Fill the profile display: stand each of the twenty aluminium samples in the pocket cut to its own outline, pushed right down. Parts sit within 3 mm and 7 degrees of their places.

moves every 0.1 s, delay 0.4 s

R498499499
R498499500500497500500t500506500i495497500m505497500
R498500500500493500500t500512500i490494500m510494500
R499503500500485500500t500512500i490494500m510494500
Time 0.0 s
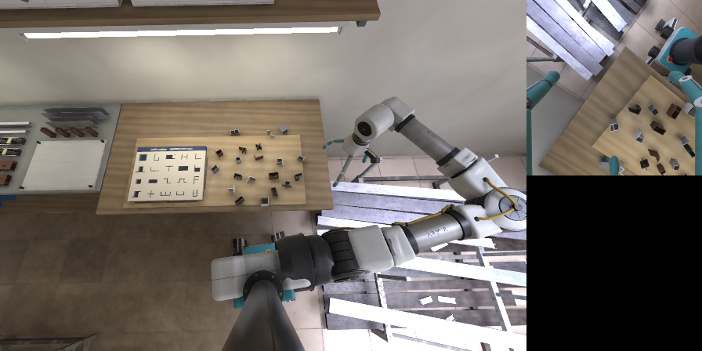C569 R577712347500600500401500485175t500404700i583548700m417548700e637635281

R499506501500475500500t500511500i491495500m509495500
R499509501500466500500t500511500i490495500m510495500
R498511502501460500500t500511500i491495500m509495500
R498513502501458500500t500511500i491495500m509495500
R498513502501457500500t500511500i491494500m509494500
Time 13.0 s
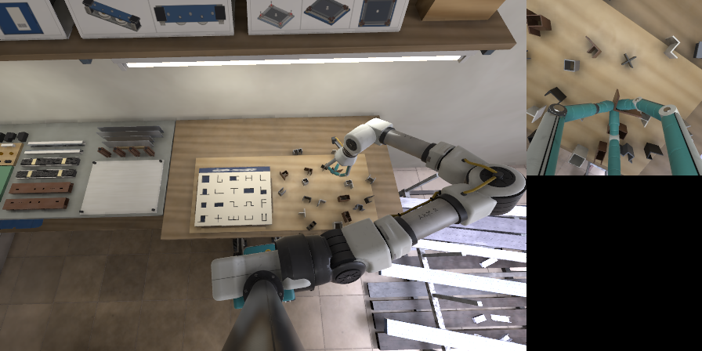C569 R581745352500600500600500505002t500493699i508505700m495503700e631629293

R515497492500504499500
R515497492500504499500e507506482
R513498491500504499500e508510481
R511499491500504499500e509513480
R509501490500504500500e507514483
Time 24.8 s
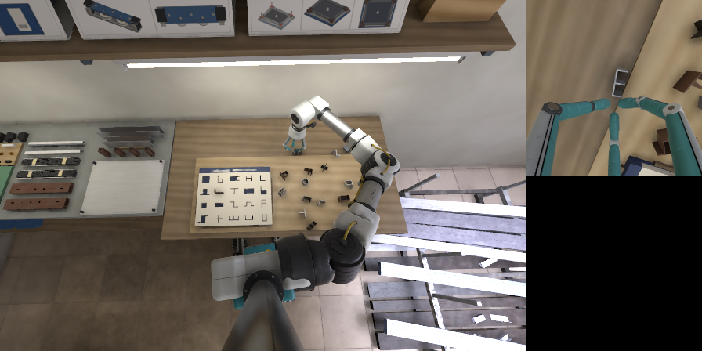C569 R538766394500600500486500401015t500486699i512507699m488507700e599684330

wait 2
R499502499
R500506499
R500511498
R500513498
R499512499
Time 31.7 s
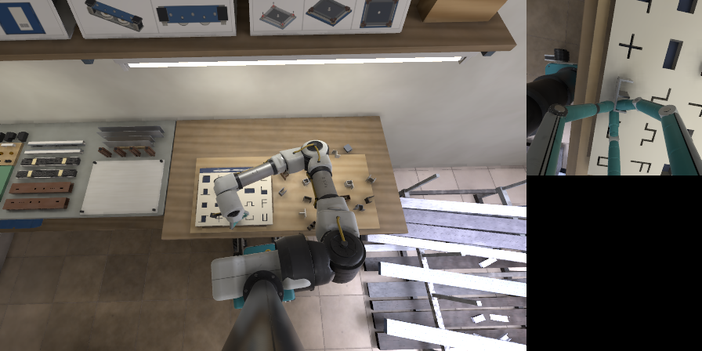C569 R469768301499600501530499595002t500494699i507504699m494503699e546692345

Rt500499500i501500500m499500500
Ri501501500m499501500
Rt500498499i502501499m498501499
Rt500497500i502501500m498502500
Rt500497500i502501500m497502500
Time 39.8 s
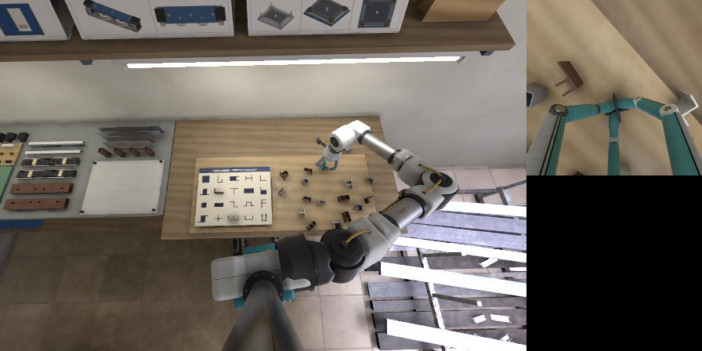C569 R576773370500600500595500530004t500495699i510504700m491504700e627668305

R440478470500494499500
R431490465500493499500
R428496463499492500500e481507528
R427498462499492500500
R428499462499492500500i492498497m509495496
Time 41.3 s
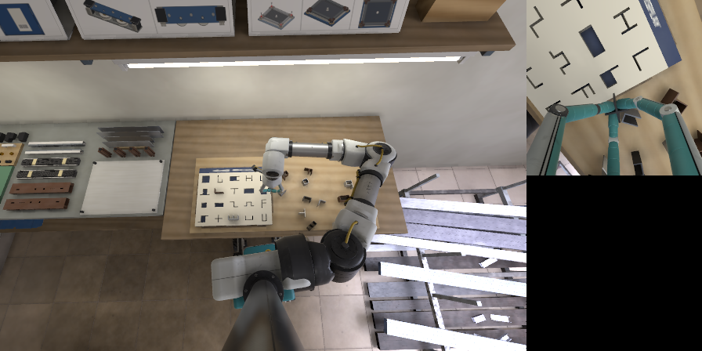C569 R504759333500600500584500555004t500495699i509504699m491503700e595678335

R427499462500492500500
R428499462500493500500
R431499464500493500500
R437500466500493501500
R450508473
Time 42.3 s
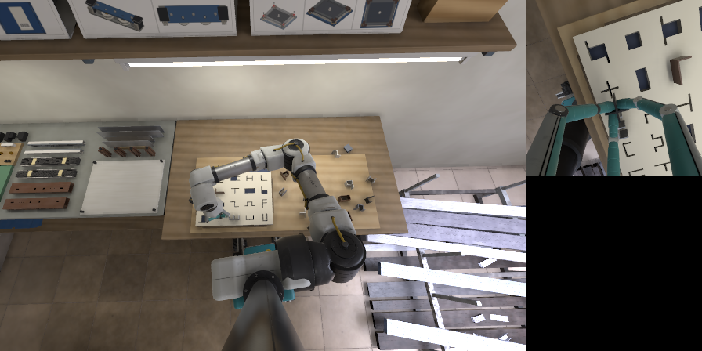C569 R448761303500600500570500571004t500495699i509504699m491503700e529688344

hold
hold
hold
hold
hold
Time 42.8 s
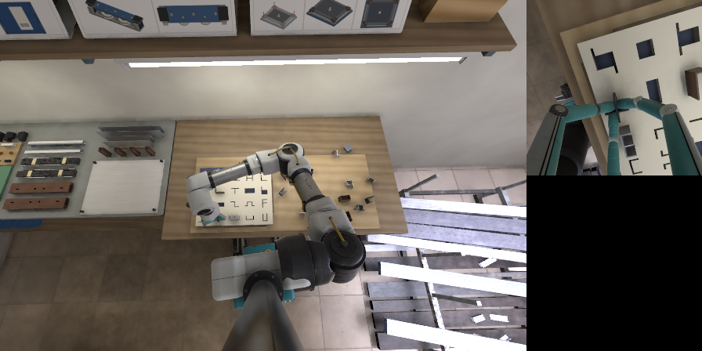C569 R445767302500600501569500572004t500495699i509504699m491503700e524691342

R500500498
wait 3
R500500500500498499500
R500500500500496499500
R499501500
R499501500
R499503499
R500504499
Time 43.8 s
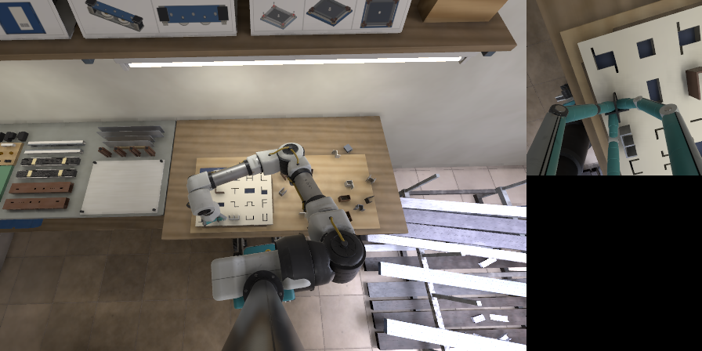C569 R445767302500600500569500572004t500495699i509504699m491503700e525692342

R500504499
hold
hold
hold
R499503499
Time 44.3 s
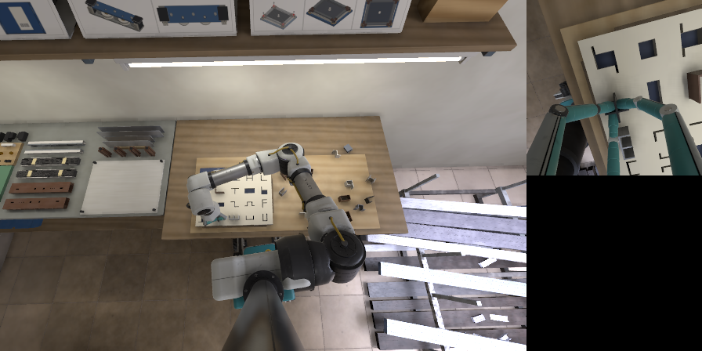C569 R445768302500600500567500574004t500495699i509504699m491503700e524692342

R498506499
R498507499t500502500i491498497m510497497
Ri494498498m508497498
R499502499t500501499i498499499m502499499
Rt500500499i501500500m499500500
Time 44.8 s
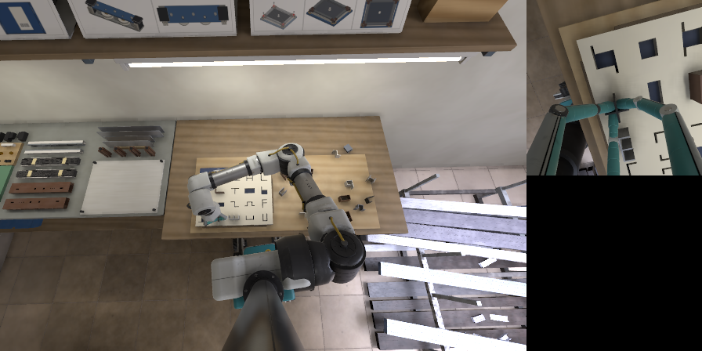C569 R446769302500600500567500574004t500495699i509504699m491503700e525692342

Rt500499500i501501500m499501500
Rt500498500i502501500m499501500
Rt500497500i502502500m498501500
Rt500493500i505503500m495503500
Rt500490501i506504500m494505500
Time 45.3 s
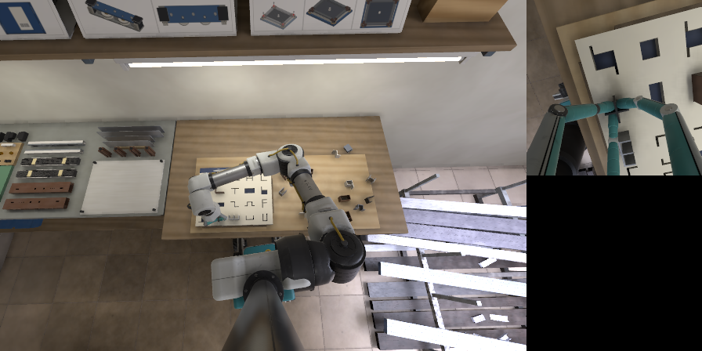C569 R445771302500600500567500574006t500494698i510504700m490504700e524693341

Ri504503500m496504500
Ri500501500m499502499
R499499498
Ri499500500
R498499497
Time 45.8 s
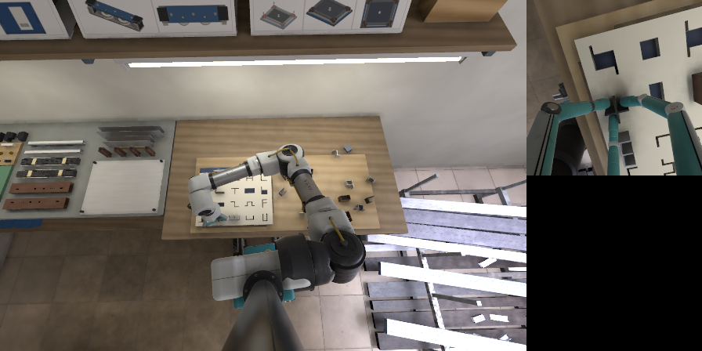C569 R445771302500600500567500574022t500484699i516508700m484508700e525693341

hold
Rt500499500
hold
hold
R499491499
R500482499
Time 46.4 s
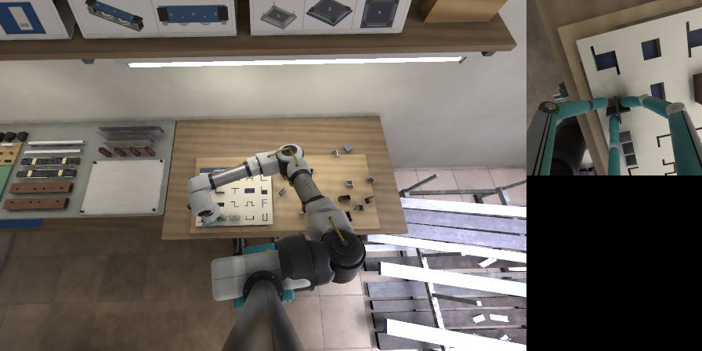C569 R445771302500600500567500574024t500482700i516509700m484509699e524693341

R506476503501502500500
R515478509501505500500t500497500i503502500m498502500
R531485518500511500500t500493500i506504500m494504500e537496509
R545492527500516500500
R558498533500519500500t500497500
R565499535500521500500m499500500
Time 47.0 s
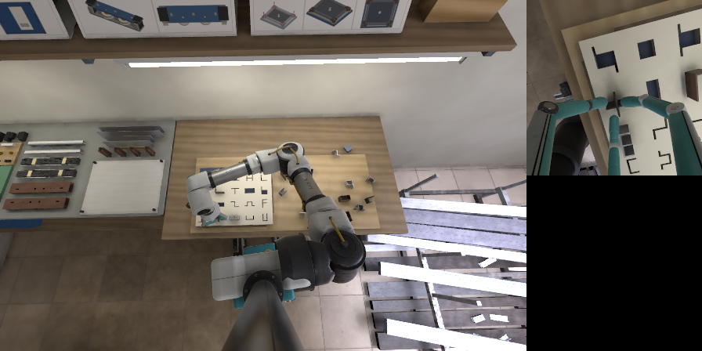C569 R446766302500600501568499574024t500481700i516509700m484509699e525691342

R569499535500522499500
R570499533500523499500
R570499532500523499500
R570499530500523500500
R571499529500522499500
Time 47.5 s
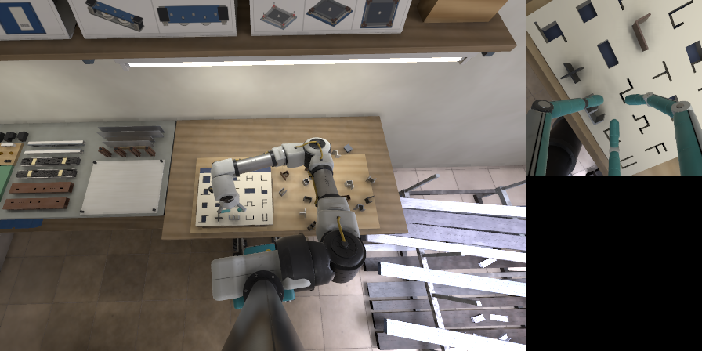C569 R468763315499600501584500554038t500475700i522513700m478513699e548689346

R572499527500522499500
R572499525500522499500
R573499523500523500500
R574499521500523500500
R575498520500523499500
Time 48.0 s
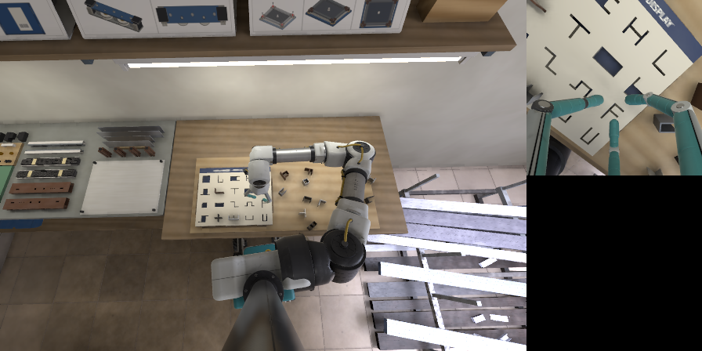C569 R498763329500600501597500523038t500475700i522513700m478512699e583685340

R575499518500522499500
R575498517500522499500
R576499514500522500500
R576499512500523500500
R577498510500523500500
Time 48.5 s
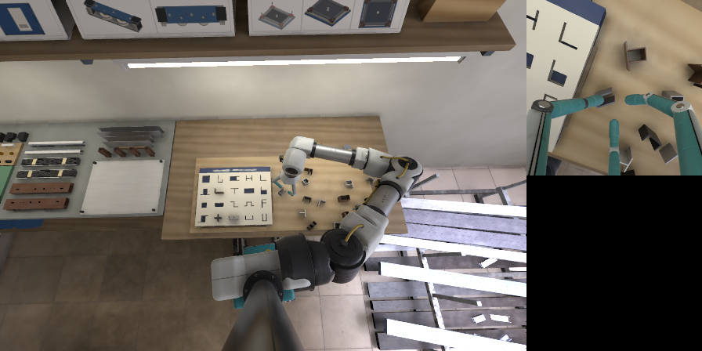C569 R530763340500600500599500489038t500475700i522513700m478512699e612677322

R577498509500523499500
R577499507500522499500
R577498506501523499500
R576499503501522500500
R574499502501522500500
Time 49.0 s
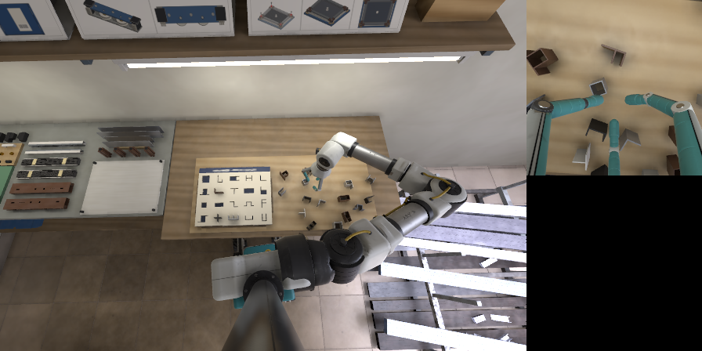C569 R563763346500600500590500456038t500475700i522513700m478512699e631667299

R563502500500518500500
R549505499500514499500
R530508499500509499500
R515509499
hold
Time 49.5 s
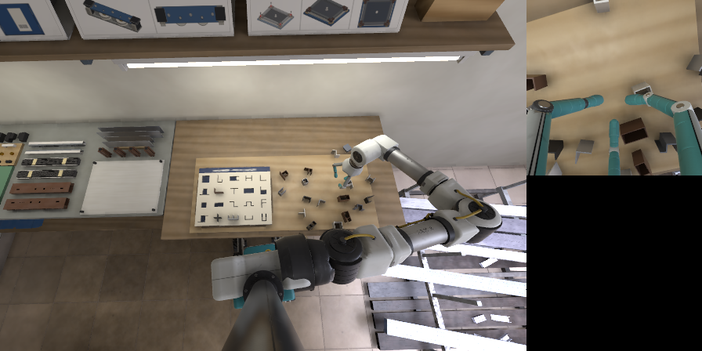C569 R595763349500600500571500429038t500475700i522513700m478512699e638657280

R500502499
hold
hold
hold
hold
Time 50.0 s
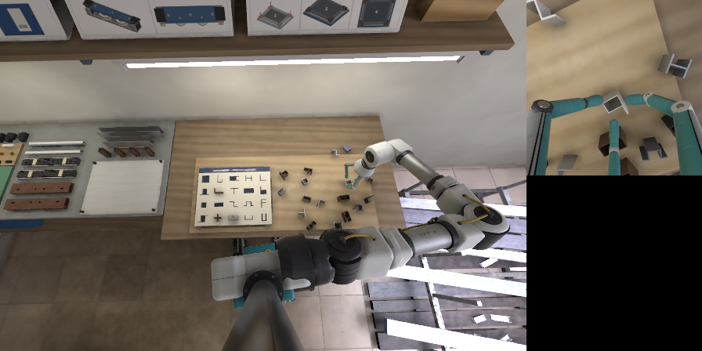C569 R606766349500600500563500422038t500475700i522513700m478512699e639655276

hold
hold
R498498499
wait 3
R499502499
R499507499500501500500
R499512499
R500514499
R499512498
R499509498
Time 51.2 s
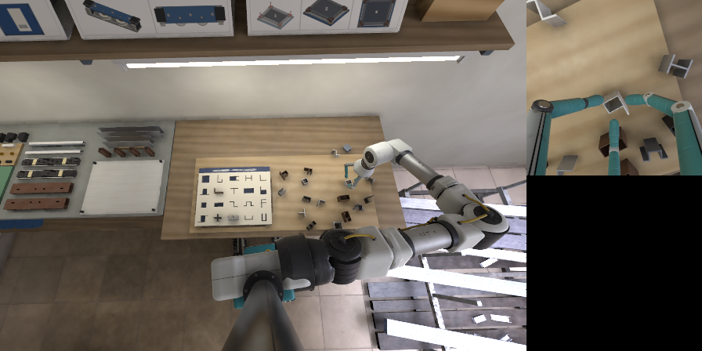C569 R606767349500600500563500422038t500475700i522513700m478512699e639655276

hold
hold
R499500499
R499499499t500503500i498498500m502499500
Rt500505500i496497500m507496500
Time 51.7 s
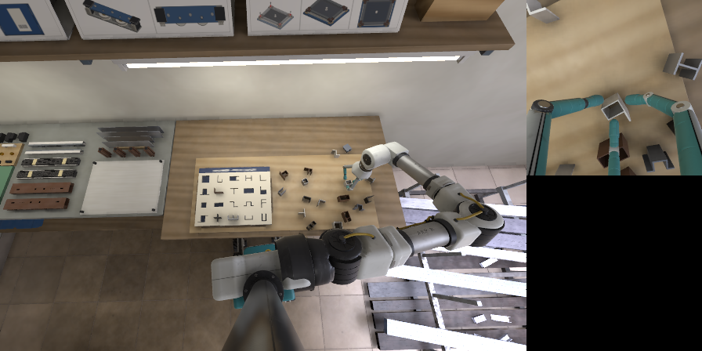C569 R606772349500600500562500422038t500475700i522513700m478512699e639657278

Rt500505500i496497500m504498500
Rt500505500i495498500m504498500
Rt500505500i495498500m504498500
Rt500503499i496498499m504497499
Rt500504498i495497498m506496498
hold
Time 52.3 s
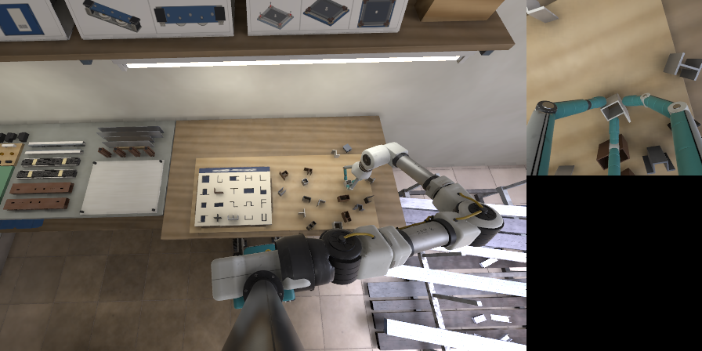C569 R606773349500600500562500422027t500480700i518510700m483510699e639657278

hold
hold
R498490499500499500500i497498499
R496480499500497500500
R488466498500491500500
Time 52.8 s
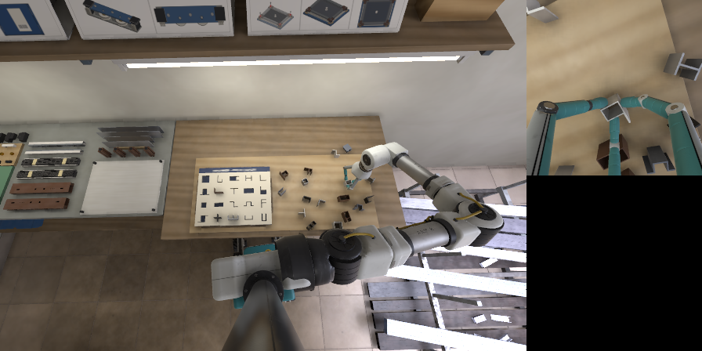C569 R606773349500600500562500422023t500482699i515509699m484509699e639657278

R477460497500483500500
R463466496500472500500
R452478495499463500500
R445490495499458500500
R443495495499456500500
R442498494499455500500e491513531
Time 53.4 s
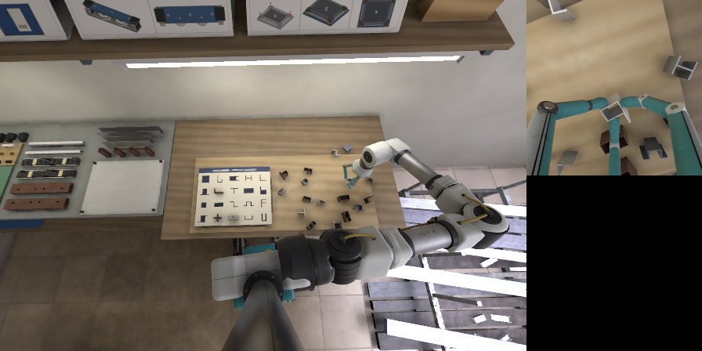C569 R603764349500600500569500428023t500482699i515508699m484510699e639655276

R442498493499454500500m505495498e489513532
R442498494499454499500
R442499493499455499500
R442499493499455499500
R442499492500455500500
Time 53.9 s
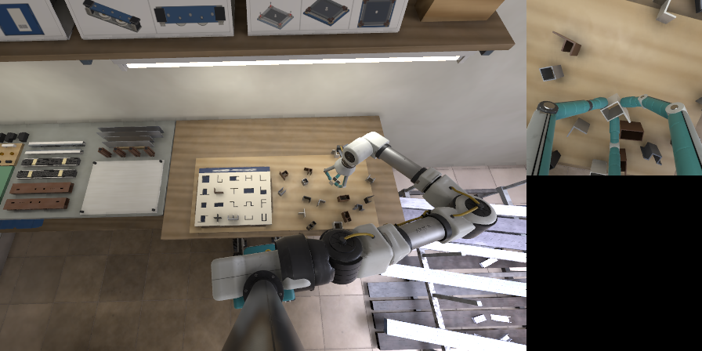C569 R581759346501600499598499480023t500482699i515508699m484510699e637659284

R442499492500455500500
R442499492500455500500
R442499492500455499500e468514542
R442499491500454499500e465511542
R442499491500454499500
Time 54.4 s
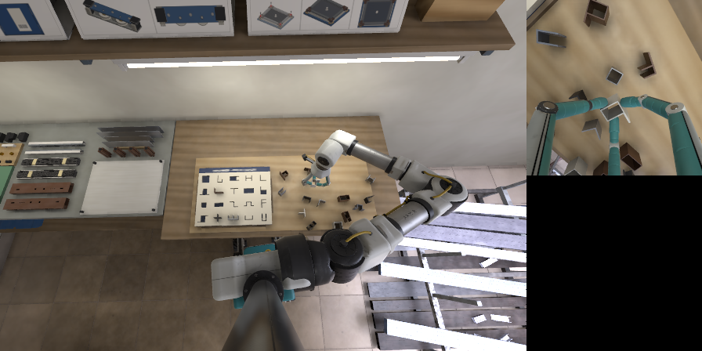C569 R556758344502600499588498547023t500482699i515508699m484509699e629666302

R442498491500455500500
R442499491501455500500
R443499491501455500500
R443499490501455500500
R446501490501457500500
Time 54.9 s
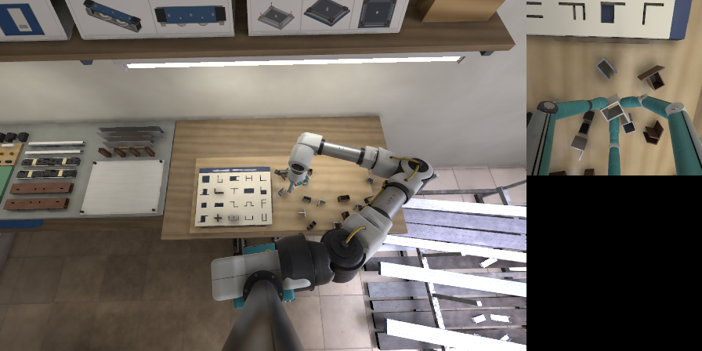C569 R532759341503600501538498592023t500482699i515508699m484509699e614673321

R453508492501463500500
R463515494501471500500
R477519495500482500500
R488518497500490500500
R496512498
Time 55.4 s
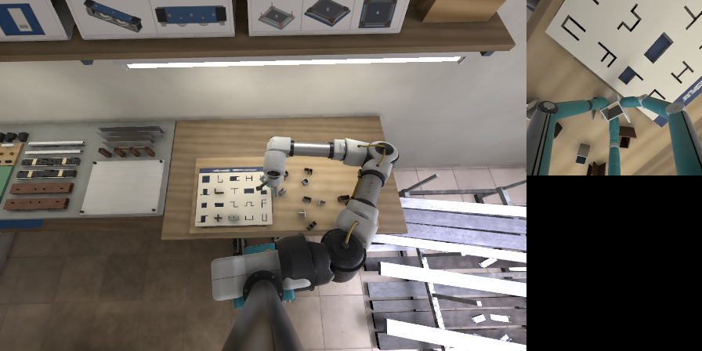C569 R508759337502600504472497596023t500482699i515508699m484509699e594677336

R499506498
hold
hold
hold
hold
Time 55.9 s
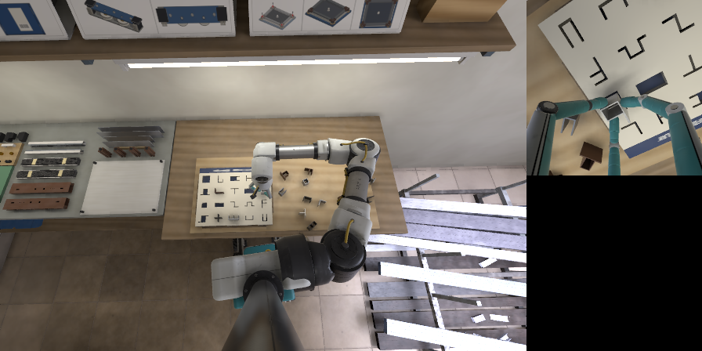C569 R499766336501600505446497584023t500482699i515508699m484509699e585681340

R499500499
R499501499
R499503499
R499505499
hold
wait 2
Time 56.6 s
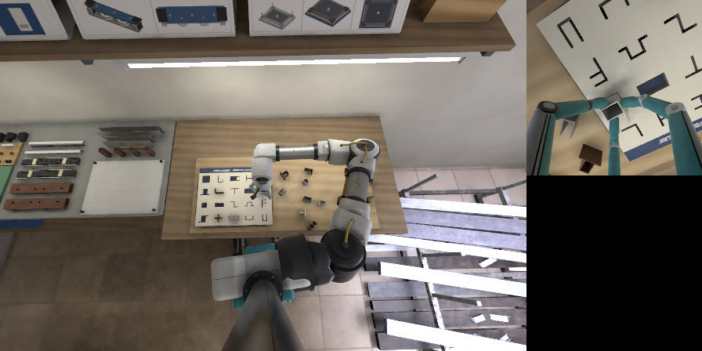C569 R499767336501600505446496584023t500482699i515508699m484509699e585681340

R499499499
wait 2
R499503499
R499506499
R499507499
R499504499t500502499i498499499m504496498
R499502499t500501500i499500500m501499500
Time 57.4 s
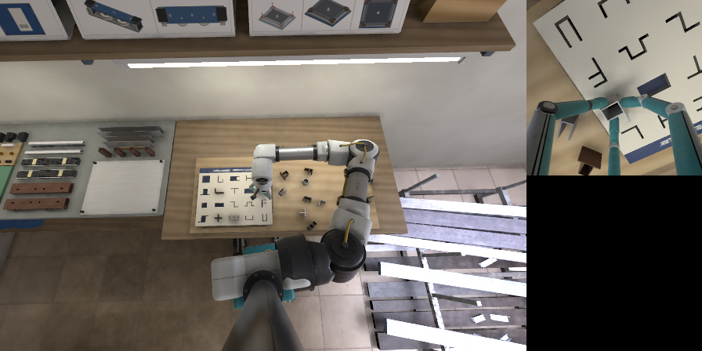C569 R498769336501600505446496584023t500482699i515508699m484509699e585682340

Rt500499500i501500500m499500500
Rt500499500i501501500m499501500
Rt500498500i502501500m498501500
Rt500497500i503502500m498501500
Rt500496500i505503500m496502500
